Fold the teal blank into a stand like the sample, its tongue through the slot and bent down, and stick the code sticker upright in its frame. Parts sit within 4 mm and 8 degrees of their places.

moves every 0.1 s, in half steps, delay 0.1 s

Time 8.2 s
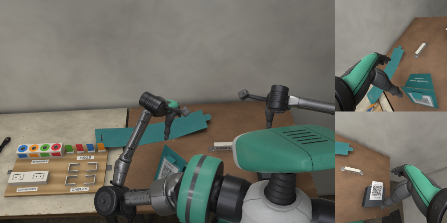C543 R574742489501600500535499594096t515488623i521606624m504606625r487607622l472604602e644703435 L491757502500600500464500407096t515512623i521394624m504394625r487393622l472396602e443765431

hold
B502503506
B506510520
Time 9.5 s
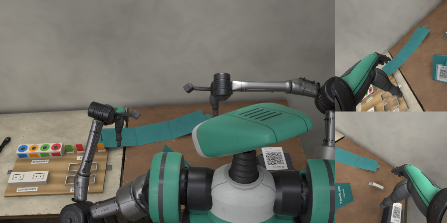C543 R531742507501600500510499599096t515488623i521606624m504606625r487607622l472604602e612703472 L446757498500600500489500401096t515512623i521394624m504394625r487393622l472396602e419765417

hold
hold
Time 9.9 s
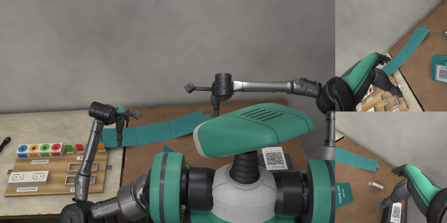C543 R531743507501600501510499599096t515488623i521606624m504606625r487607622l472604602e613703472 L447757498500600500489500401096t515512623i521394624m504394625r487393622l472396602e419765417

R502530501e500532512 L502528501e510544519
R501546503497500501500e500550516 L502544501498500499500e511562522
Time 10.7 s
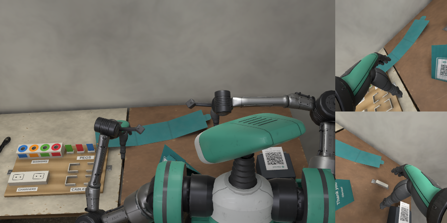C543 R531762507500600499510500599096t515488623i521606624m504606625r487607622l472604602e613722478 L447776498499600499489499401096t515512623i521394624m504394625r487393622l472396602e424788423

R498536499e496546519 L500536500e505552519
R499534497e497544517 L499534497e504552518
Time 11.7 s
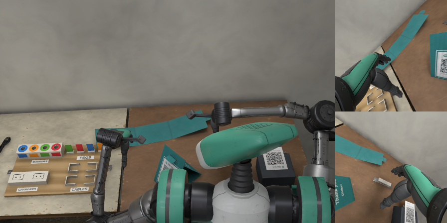C543 R531771506501600501510499599096t515488623i521606624m504606625r487607622l472604602e612736484 L447785497499600500489500401096t515512623i521394624m504394625r487393622l472396602e425806431

R506510526t500507501i500493501m500493500r500493500l500495503e517496494 L470472500499496502500t500493501i500507501m500507500r500507500l500505503e477464487
R511514545499496506500t500511501i500488501m500488500r500488500l500492504e527500492 L447448500499492506500t500488501i500512501m500512500r500512500l500508504e463434480
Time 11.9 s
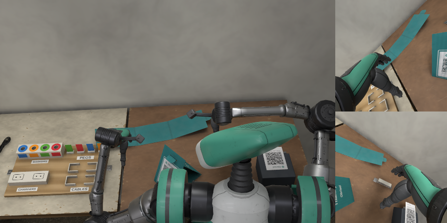C543 R531772508500600501510499600096t515489623i521604625m504605625r488605622l472603603e613736484 L445784498499600500490500401096t515511623i521396625m504395625r488395622l472397603e424805431

R518520567499494511500t500513501i500487501m500488500r500488500l501492504e537516495 L430430502500488509500t500485501i500514501m500512500r500512500l500508504e458414477
R524528584499492511500t500506500i500495500m500495500r500495500l501493503 L420422508500486509500t500487500i500512500m500512500r500512500l501508504e461408483
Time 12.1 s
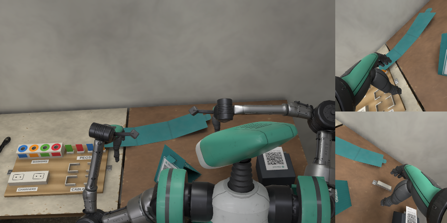C543 R533773514498600500508500600084t515497624i521595626m504597625r488597622l472598606e615736483 L438777498496600499494499400083t515502624i521405625m504403625r488403622l472402606e420798429

R526532593498490512500t500505500i500496500m500495500r500496500l500498501 L415428517500486512500t500488500i500511500m500512500r500512500l501508503e472424501
R531532593499490513500t500508500i500497500m500497500r500497500l500497501e537556504 L412452535499484513500t500488500i500511500m500512500r500512500l500509502e483444514
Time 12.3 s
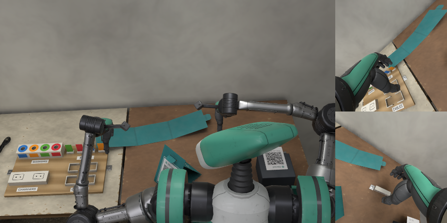C543 R535776523494600499505501600076t515502624i521591626m504593625r488593622l473594607e619739483 L429769499493600499499499400067t515494624i521413626m504411625r488411622l472407608e416788427

R534534590501490514500t500502500i500499500m500498500r500498500l500499500 L411480553501480514500t500494500i500505500m500505500r500505500l500507501e489458515
R537538589501490514500m500499500r500499500l500498501 L421514568501480514500t500497500i500504500m500505500r500505500l500505500
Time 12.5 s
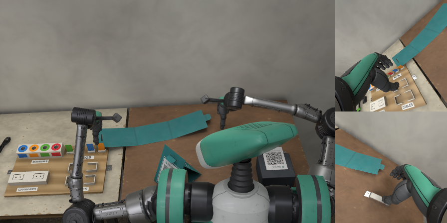C543 R539780533489599498501502600069t515506624i521589626m504591625r488591622l473593608e623745483 L419765504489599498505499400053t515487624i521420626m504418625r488418622l473414609e414781429

R539540586500492512500 L432542577501482514500t500499500m500501500l500505500
R542540585500492512500 L449568584501484514500t500489498i500507499m500504499
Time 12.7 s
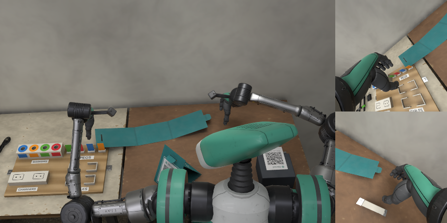C543 R543784542484599497497502600071t515505624i521590626m504590625r488591622l472592608e627751483 L411767511484599497512499401050t515486624i521421626m504420625r488420622l473417609e413778430

R545542583500492512500 L467586584502486513500t500499500i500501500m500501500
R546544581502492513500 L477594583503486511500t500491499i500505500m500504500
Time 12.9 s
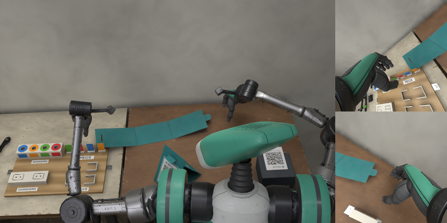C543 R546787549481598497494502600071t515505624i521590626m504590625r488591622l472592608e629755483 L407772518481598496516500401046t515483624i521423625m504421625r488421622l473419609e413776431

R547542576502492513500 L478592580503488511500t500504500i500498500m500500501
R537532557501494510500 L484576566504490509500t500504500i500498500
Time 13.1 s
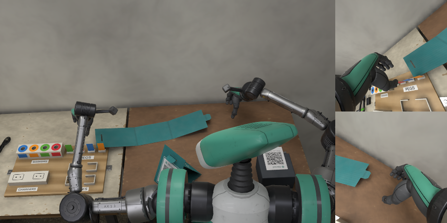C543 R552793560476597496490502600071t515504624i521590626m504590625r488590622l472591608e630759483 L404784529477597496522501403039t515479624i521426625m504423625r488422622l472419609e413775432

R524522539502496505500 L489556549503494506500m500499500
R511510518 L494532524
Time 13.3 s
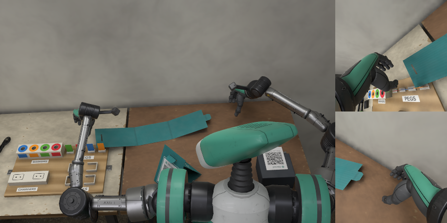C543 R556796565473596495488501599071t515504624i521590626m504590625r488590622l472591608e631762483 L402792536474596496525502403045t515483624i521423625m504422626r488422622l472419609e412773435

hold
hold
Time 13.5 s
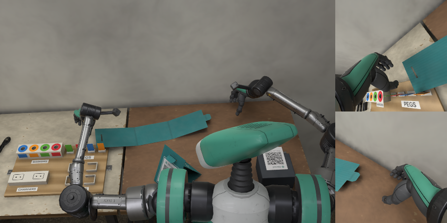C543 R557797567473596496487501599071t515504624i521590626m504590625r488590622l472591608e630763483 L401794538473596496526503403046t515484624i521423625m504422625r488422622l472419609e412772436

hold
hold
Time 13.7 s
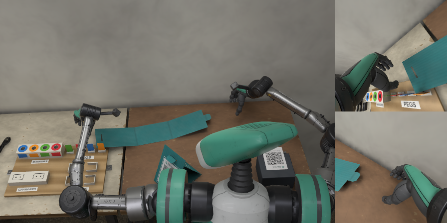C543 R557797567473596496487501599071t515504624i521590626m504590625r488590622l472591608e630763483 L401794538473596496525503403047t515484624i521423625m504422625r488422622l472419609e412772436

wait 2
L503500499
hold
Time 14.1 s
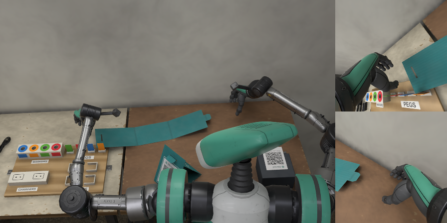C543 R557797567473596496487501599071t515504624i521590626m504590625r488590622l472591608e630763483 L401794538473596496525503403047t515484624i521423625m504422625r488422622l472419609e412772436

hold
hold
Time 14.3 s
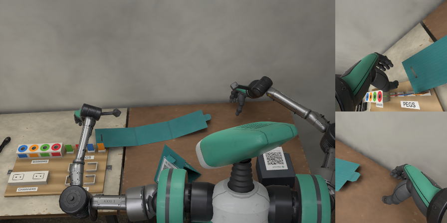C543 R557797567473596496487501599071t515504624i521590626m504590625r488590622l472591608e630763483 L402794538473596496525503403047t515484624i521423625m504422625r488422622l472419609e412772436

L501510498502498501500
L503524499
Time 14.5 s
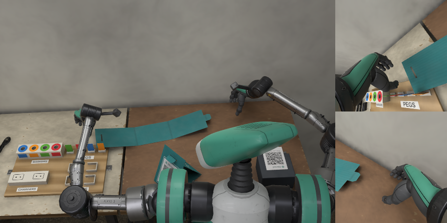C543 R557797567473596496487501599071t515504624i521590626m504590625r488590622l472591608e630763483 L402794538473596497526504403047t515484624i521423625m504422625r488422622l472419609e412772436

R500500500 L503538499
L502544501
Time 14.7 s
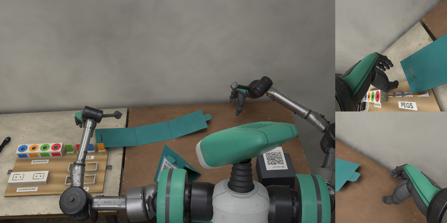C543 R557797567473596496488501599071t515504624i521590626m504590625r488590622l472591608e630763483 L402798538473596497526504404047t515484624i521423625m504422625r488422622l472419609e412773435

L504542500
L506534501
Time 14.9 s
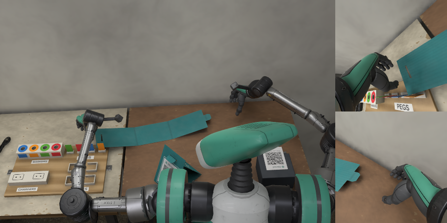C543 R557797567473596496488501599071t515504624i521590626m504590625r488590622l472591608e630763483 L402803538473596497526504404047t515484624i521423625m504422625r488422622l472419609e412774434

L512520502
L521506503
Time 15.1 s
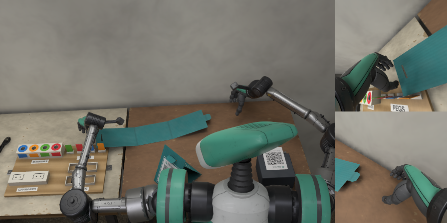C543 R557797567473596496487501599071t515504624i521590626m504590625r488590622l472591608e630763483 L403806538473596497526504404047t515484624i521423625m504422625r488422622l472419609e413775433

L531498506
L536498509
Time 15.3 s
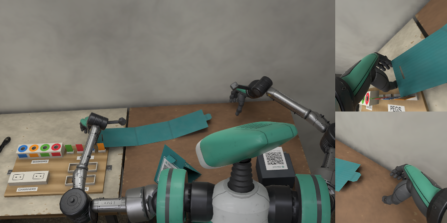C543 R557797567473596496487501599071t515504624i521590626m504590625r488590622l472591608e630763483 L406807538473596497526504404047t515484624i521423625m504422625r488422622l472419609e413775434

L545498509
L555498512499500502500
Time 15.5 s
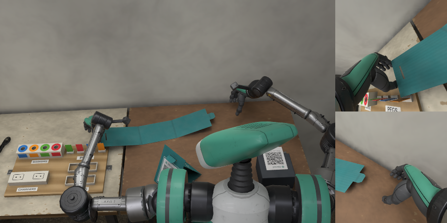C543 R557797567473596496487501599071t515504624i521590626m504590625r488590622l472591608e630763483 L410806539473596497526504404047t515484624i521423625m504422625r488422622l472419609e412774435

L559498513
L561498514
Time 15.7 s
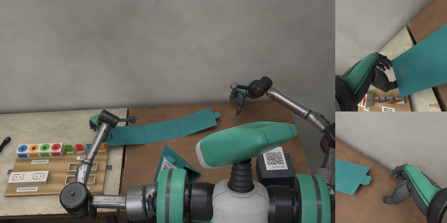C543 R557797567473596496487501599071t515504624i521590626m504590625r488590622l472591608e630763483 L416806541472596497526504404047t515484624i521423625m504422625r488422622l472419609e412772437

L561500514
L558498512
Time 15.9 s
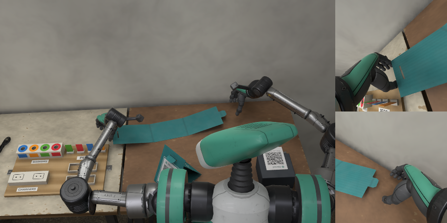C543 R557797567473596496487501599071t515504624i521590626m504590625r488590622l472591608e630763483 L423806542472596497526504404047t515484624i521423625m504422625r488422622l472419609e412769440

L545500509
L531500506
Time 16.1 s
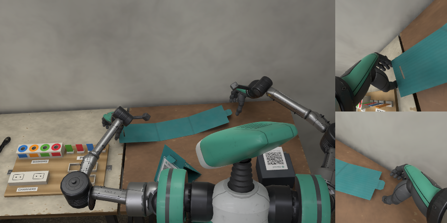C543 R557797567473596496487501599071t515504624i521590626m504590625r488590622l472591608e630763483 L429806543472596497526504404047t515484624i521423625m504422625r488422622l472419609e413765443

L517500503
hold
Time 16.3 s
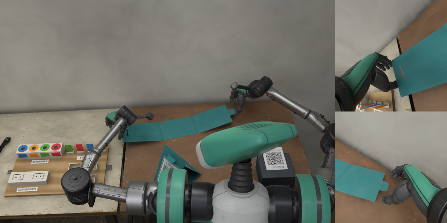C543 R557797567473596496487501599071t515504624i521590626m504590625r488590622l472591608e630763483 L432806544472596496526504404047t515484624i521423625m504422625r488422622l472419609e413763445

hold
hold
hold
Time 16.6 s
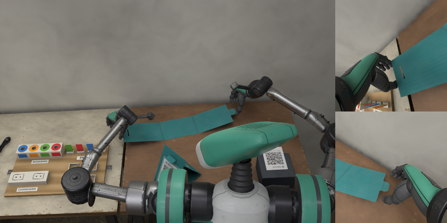C543 R557797567473596496487501599071t515504624i521590626m504590625r488590622l472591608e630763483 L432806544472596496526504404047t515484624i521423625m504422625r488422622l472419609e413763445

hold
L498496499
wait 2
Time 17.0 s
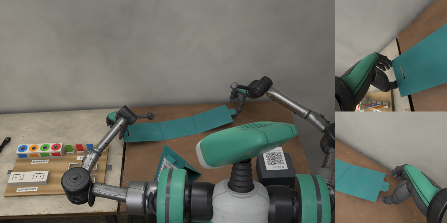C543 R557797567473596496487501599071t515504624i521590626m504590625r488590622l472591608e630763483 L432806544472596496526504404047t515484624i521423625m504422625r488422622l472419609e413763445

hold
R500504500 L498500499501500494500t500506501i500494500m500494500r500495500l500495500
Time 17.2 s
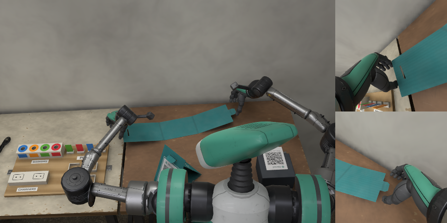C543 R557797567473596496487501599071t515504624i521590626m504590625r488590622l472591608e630763483 L432806544472596497526504404047t515484624i521423625m504422625r488422622l472419609e413763445

R498510499 L497502496503500486500t500511501i500489500m500489500r500489500l500492500
R497520498 L495504493506500473500t500511500i500489500m500489500r500489500l501493500
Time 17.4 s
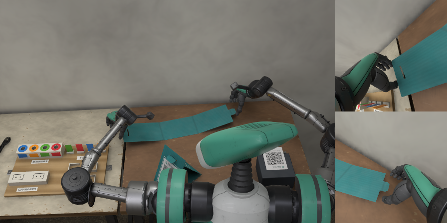C543 R557797567473596496487501599071t515504624i521590626m504590625r488590622l472591608e630763483 L432806544474597497526504404049t515485624i521421625m504421625r488420622l472418610e413764445

R494530499 L492506489508500461500
R494536499499500502500 L492508486511500451500l500497499
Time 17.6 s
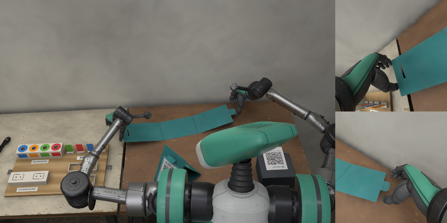C543 R556799567473596496487501599071t515504624i521590626m504590625r488590622l472591608e630764483 L432807543483599499526503404066t515493625i521413626m504413625r488412622l472411609e413767442

R494534499 L492508486510500449500e501548453
R497526498502500501500 L492508489507500458500e502530467
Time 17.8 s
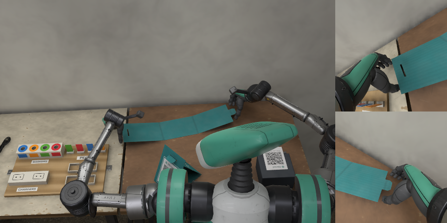C543 R555803567472596495487501599071t515504624i521590626m504590625r488590622l472591608e630766483 L432808542501600502527502404071t515496624i521411625m504410625r488410622l473411609e412772437

R494512499 L497504494506500473500
R489494499 L510488499
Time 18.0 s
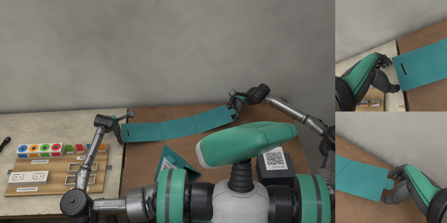C543 R555806567472596496487501599071t515504624i521590626m504590625r488590622l472591608e630767483 L431809541517598505527500404071t515496624i521410625m504410625r488410622l473409608e413776433

R481476496 L520472502500500500500
R482466495501500498500 L519464504498500503500
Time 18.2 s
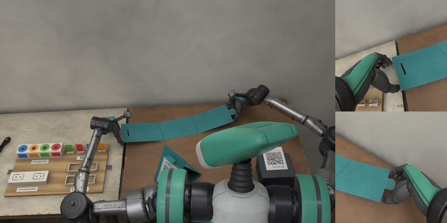C543 R554806567472596496487500599071t515504624i521590626m504590625r488590622l472591608e630767483 L432808541522597506527500404071t515496624i521410625m504410625r488410622l473409608e413777432

R484464496 L515462502498500503500
R480456495499500497500 L521452503499500506500
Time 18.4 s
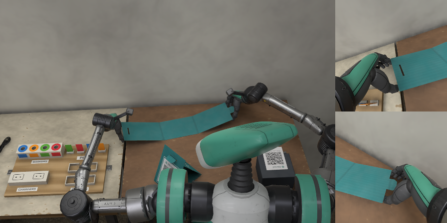C543 R552803566473596497487500599071t515504624i521590626m504590625r488590622l472591608e628766484 L434804541521598505527500404071t514496624i521410625m504410625r488410622l473409608e413775434

R472448493499500497500t501499500 L528442504498500508500
R466446490500498496500 L537436507498502508500
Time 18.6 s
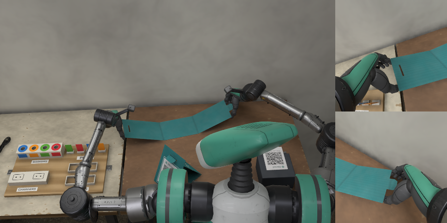C543 R550799566473596496487500599071t514504624i521590626m504590625r488590622l472591608e627764484 L436799541519598505527500404071t514496624i521410625m504410625r488410622l473409608e412773436

R462450490500498496500 L547438510496502507500
R457456490500498496500 L557440513497502505500t502500501
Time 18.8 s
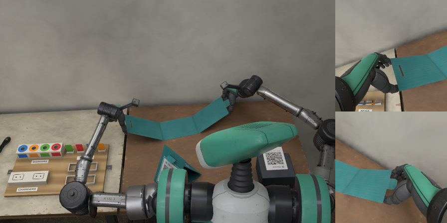C543 R546793565475597496487501599071t514504624i521590626m504590625r488590622l472591608e624761486 L440793542516599504527500404071t514496624i521410625m504410625r488410622l473409608e412769439

R455462491498498495500 L563446515495504504500
R453466490498498495500 L569454516494504503500
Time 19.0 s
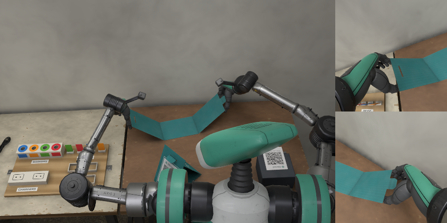C543 R543789564476597496486501599072t515504624i521590626m504590625r488590622l472591608e620758487 L444788543514599503526499403071t514496624i521410625m504410625r488410622l473408608e413763443

R449472490503500495500i500499500 L571464517493504501500
R446480486517504498500 L569484520484504487500t500495500i500503500m500502500
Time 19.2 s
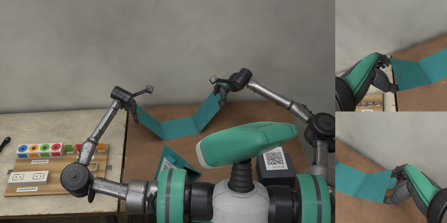C543 R537784563478597495485502599072t515504624i521590626m504590625r488590622l472591608e616755488 L453781545512599500525497403071t516496625i521410625m504410625r488410622l473408608e414756448

R444490480530508500500 L564504520475502475500t500488500i500506501m500504500
R443498479537506503500 L558516519472498468500t500483499i500509500m500505499e526472549
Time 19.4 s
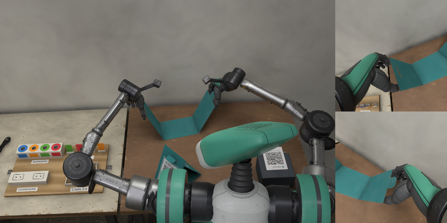C543 R531782562480598500487497599071t515504624i521589626m504590625r488590622l472591608e612753489 L460779547516599495523491403070t516495625i521411625m504410625r488410622l473408608e417749453

R443502479538500505500 L550520517473492467500t500489499i500505500m500502500e521484539
R450506483538492514500 L531520510481488464500t499511499i500494499m500496500
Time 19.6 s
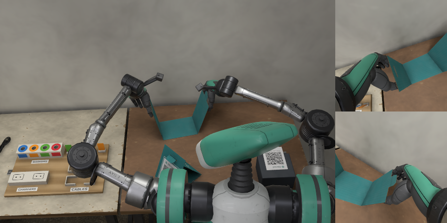C543 R525782561479597514489483598071t515504624i521589626m504590625r488590622l472591608e612752489 L467781548526595484522478405055t516485625i521416626m504414625r488410622l473408608e420745458

R460508485537484520500 L513514505491484463500
R467510486532476525500 L503514502495482463500m500497500
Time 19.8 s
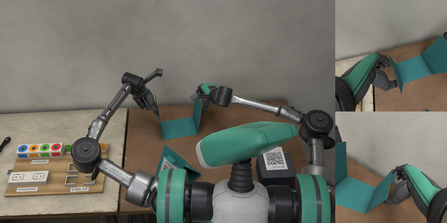C543 R519782559475593527488469594071t515504624i521589626m504590625r488590622l472591608e612754489 L472783549539589477522467408054t515484624i521416626m504413625r488410622l473408608e422745461

R468514487529470526500 L504514500497482464500
R468518491520466518500 L504514500501484466500
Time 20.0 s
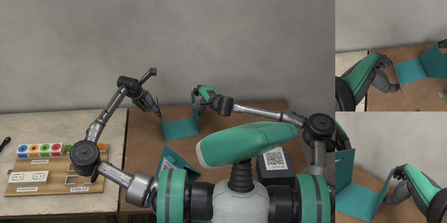C543 R515783558464586536483456588071t515504624i521589626m504590625r488590622l472591608e616758489 L473784549553582479524462411069t514495624i521411625m504410625r488410622l473408608e420747460

R464520494512464507500 L504512500504484468500
R463520496505466498500 L504510497505482471500
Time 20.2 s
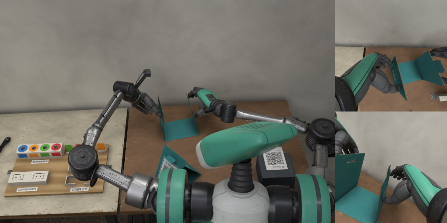C543 R511785557454580538476448582071t515504624i521589626m504590625r488590622l472591608e618763488 L474785550564575482524458412071t514496624i521411625m504410625r488410622l473408608e418751457

R466520495499472493500 L504510497505484475500
R474516497496480491500 L505508498504488484500
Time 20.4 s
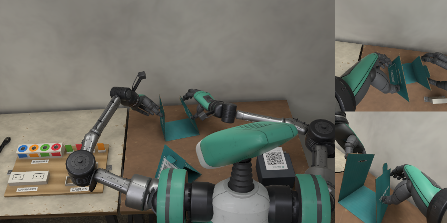C543 R507787557450580533465446577071t515504624i521589626m504590625r488590622l472591608e617764488 L475786550573567488525457413071t514496624i521410625m504410625r488410622l473408608e417754454

R482516499494486490500 L505506498501492489500
R485516498494490490500e478464502 L505504498500494491500
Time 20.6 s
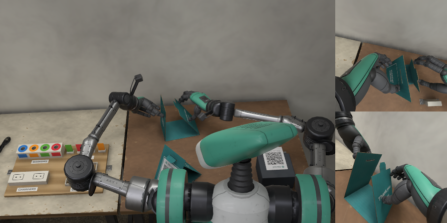C543 R503789556450582528457449574071t515504624i521589626m504590625r488590622l472591608e615761489 L475787550578562492526457414071t514496624i521410625m504410625r488410622l473408608e416756452

R488512498494492490500 L504504500502494492500
R492506498
